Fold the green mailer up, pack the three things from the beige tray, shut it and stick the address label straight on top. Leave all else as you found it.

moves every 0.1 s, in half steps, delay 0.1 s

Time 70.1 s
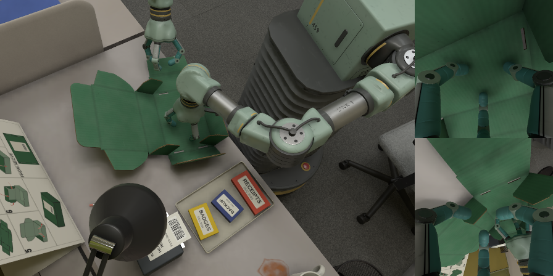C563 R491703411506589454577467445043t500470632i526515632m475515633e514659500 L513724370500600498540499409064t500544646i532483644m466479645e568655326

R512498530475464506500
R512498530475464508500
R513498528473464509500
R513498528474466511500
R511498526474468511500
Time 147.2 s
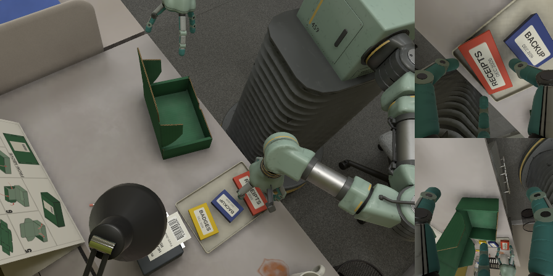C563 R500685426493595471597500477142t500418646i571541647m429541647e517637512 L566716319503600496413501451091t500554647i546473647m454473647e624642286

L500504500
L500510500t500499500i499501500m501501500
L502520500t500495500i494503500m506503500
L502524500t500499500i499500500m501500500
L502520501
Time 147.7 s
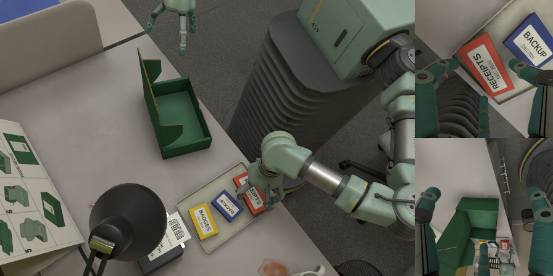C563 R500685426493595471597500477142t500418646i571541647m429541647e517637512 L566717318504600493411501455088t500552647i545474647m455474647e622642287

Lt500501500i502499500m498499500
hold
Li500501500m500501500
Lt500496500i495503500m505503500
Lt500492499i490506499m510506499
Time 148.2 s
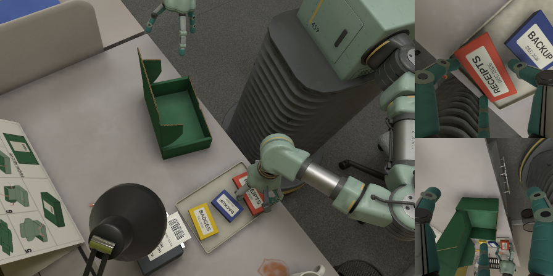C563 R500685426493595471597500477142t500418646i571541647m429541647e517637512 L566720318504600493411501455088t500552647i545474647m456474647e622643287

Lt500487499i484509498m516510498
Lt500487498i485509497m515509497
Lt500499501i503499501m496499501
L502500500i508497501m492498501
Li510497501m489497501
